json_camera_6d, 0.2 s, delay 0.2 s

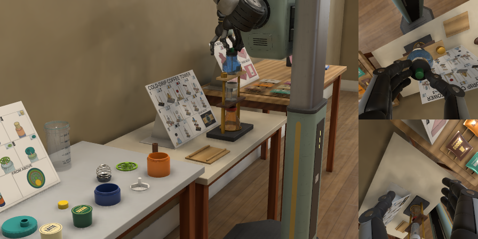R 233 -355 2582, 1 96 28, 99 -5 13, 100, tips 0 -59 145, 23 58 147, 0 58 147, -23 57 147. L 239 -322 2212, 5 96 28, -86 19 -47, 26, tips 0 23 144, 23 -22 147, 0 -21 146, -23 -22 147. Base. Camera 732, -1 -96 -29
{"right": {"position": [0.233, -0.355, 2.582], "rotation": [-0.143, -0.276, 0.950, 0.990, -0.054, 0.134], "gripper": 0.100, "thumb": [0.000, -0.059, 0.145], "index": [0.023, 0.058, 0.147], "middle": [0.000, 0.058, 0.147], "ring": [-0.023, 0.057, 0.147]}, "left": {"position": [0.239, -0.322, 2.212], "rotation": [0.503, 0.216, -0.837, -0.863, 0.185, -0.470], "gripper": 0.026, "thumb": [0.000, 0.023, 0.144], "index": [0.023, -0.022, 0.147], "middle": [0.000, -0.021, 0.146], "ring": [-0.023, -0.022, 0.147]}, "base": [0.000, 0.000, 0.000]}

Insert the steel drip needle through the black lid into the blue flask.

{"right": {"position": [0.233, -0.355, 2.582], "rotation": [-0.144, -0.276, 0.950, 0.990, -0.053, 0.134], "gripper": 0.100, "thumb": [0.000, -0.059, 0.145], "index": [0.023, 0.058, 0.147], "middle": [0.000, 0.058, 0.147], "ring": [-0.023, 0.058, 0.147]}, "left": {"position": [0.238, -0.335, 2.208], "rotation": [0.503, 0.215, -0.837, -0.863, 0.186, -0.471], "gripper": 0.047, "thumb": [0.000, 0.037, 0.145], "index": [0.023, -0.029, 0.147], "middle": [0.000, -0.031, 0.147], "ring": [-0.023, -0.028, 0.147]}, "base": [0.000, 0.000, 0.000]}
